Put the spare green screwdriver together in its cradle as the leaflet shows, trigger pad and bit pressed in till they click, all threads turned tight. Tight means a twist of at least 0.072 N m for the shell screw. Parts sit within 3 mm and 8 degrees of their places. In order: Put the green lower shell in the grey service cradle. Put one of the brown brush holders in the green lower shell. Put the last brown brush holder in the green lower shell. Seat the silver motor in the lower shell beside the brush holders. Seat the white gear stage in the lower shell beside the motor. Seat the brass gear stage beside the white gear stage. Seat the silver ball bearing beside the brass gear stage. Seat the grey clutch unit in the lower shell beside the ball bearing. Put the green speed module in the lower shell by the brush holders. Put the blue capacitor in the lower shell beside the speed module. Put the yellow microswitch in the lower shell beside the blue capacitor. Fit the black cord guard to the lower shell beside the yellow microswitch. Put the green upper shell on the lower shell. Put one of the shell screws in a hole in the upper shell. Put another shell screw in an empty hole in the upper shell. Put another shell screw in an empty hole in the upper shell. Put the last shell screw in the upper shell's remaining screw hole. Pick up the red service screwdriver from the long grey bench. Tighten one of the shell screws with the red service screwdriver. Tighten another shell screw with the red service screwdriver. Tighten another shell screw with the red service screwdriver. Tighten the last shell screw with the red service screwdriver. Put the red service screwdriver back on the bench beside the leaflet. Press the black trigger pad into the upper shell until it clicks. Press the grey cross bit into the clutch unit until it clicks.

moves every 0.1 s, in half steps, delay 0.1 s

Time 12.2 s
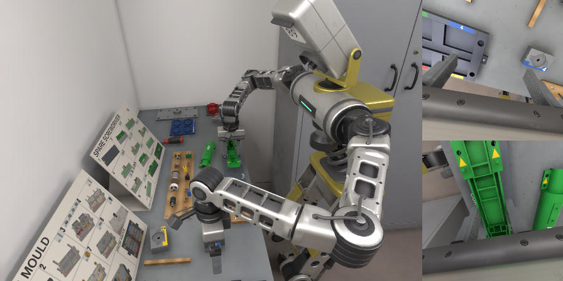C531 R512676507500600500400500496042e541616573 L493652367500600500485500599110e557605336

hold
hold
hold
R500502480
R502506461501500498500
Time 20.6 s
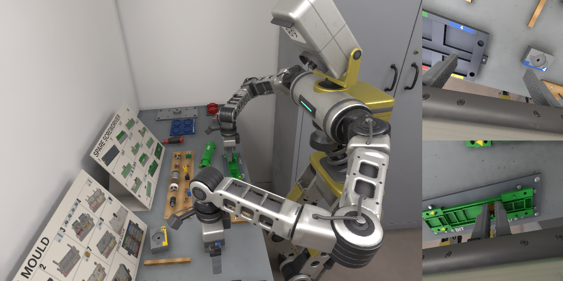C531 R509680504500600500496500600009e540624569 L493652367500600500485500599110e557605336

hold
hold
hold
R500500500500500500510
hold
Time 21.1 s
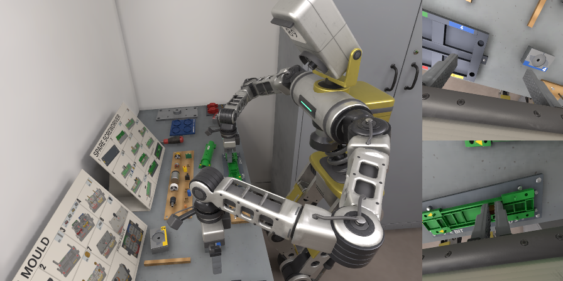C531 R509681504500600500496500600009e540625569 L493652367500600500485500599110e557605336

hold
hold
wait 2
R500480500
R498460499
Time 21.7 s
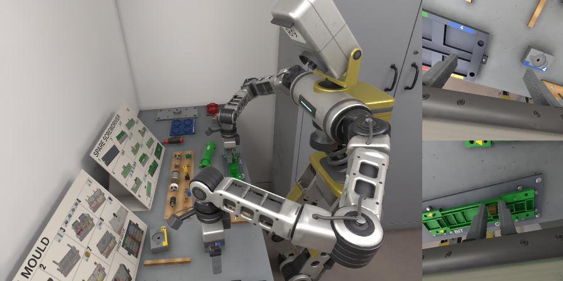C531 R509681504500600500496500600019e540625569 L493652367500600500485500599110e557605336

R491448490
R484448476500500500505
R468464449
R452486426
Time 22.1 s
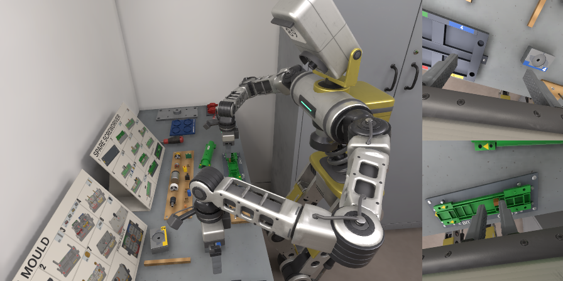C531 R507671502500600500496500600024e536623567 L493652367500600500485500599110e557605336

R444498414
R445500412
R443500412e442504413
R443502412e442484418
